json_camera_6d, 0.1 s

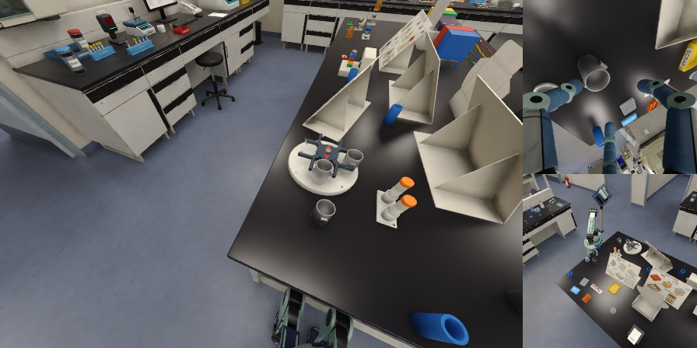R 643 236 317, 44 36 82, 81 -56 -18, 88, tips 0 -52 146, 45 26 147, -45 26 147. Base. Head 23 53. Camera 549, 0 -60 -80
{"arm": {"position": [0.643, 0.236, 0.317], "rotation": [-0.397, -0.743, 0.539, 0.806, -0.563, -0.183], "gripper": 0.088, "thumb": [0.000, -0.052, 0.146], "index": [0.045, 0.026, 0.147], "middle": [-0.045, 0.026, 0.147]}, "base": [0.000, 0.000, 0.000], "head": [0.397, 0.929]}

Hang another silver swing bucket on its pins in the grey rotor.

{"arm": {"position": [0.646, 0.240, 0.316], "rotation": [-0.391, -0.741, 0.547, 0.805, -0.562, -0.187], "gripper": 0.088, "thumb": [0.000, -0.052, 0.146], "index": [0.045, 0.026, 0.147], "middle": [-0.045, 0.027, 0.146]}, "base": [0.000, 0.000, 0.000], "head": [0.397, 0.929]}
